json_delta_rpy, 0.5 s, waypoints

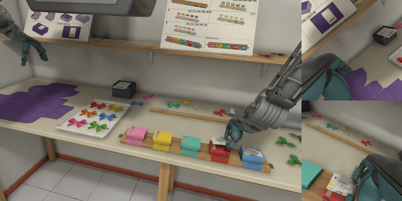R 137 -431 63, -5 22 -97, 99 12 -2, 22, tips 17 21 107, 17 72 107, 6 45 65, -10 42 58. L 145 475 248, 1 -1 -100, -100 2 -1, 96, tips 15 12 123, 21 -106 124, 4 -106 125, -13 -107 122. Base. Camera -491 -363 476, 85 32 -41, 37 -93 5

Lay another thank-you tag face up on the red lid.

{"right": {"position": {"x": 0.2, "y": 1.0, "z": -1.5}, "rotation": {"roll": 0.0, "pitch": 0.0, "yaw": -0.5}, "grip": 0.07, "thumb": {"thumb_x": -0.3, "thumb_y": 2.1, "thumb_z": -1.1}, "index": {"index_x": 0.6, "index_y": -4.0, "index_z": -1.5}, "middle": {"middle_x": 0.0, "middle_y": -0.2, "middle_z": -0.6}, "ring": {"ring_x": 0.0, "ring_y": 0.0, "ring_z": 0.1}}, "base": {"forward": 0.1, "left": 0.0, "turn_left": 0.0}}
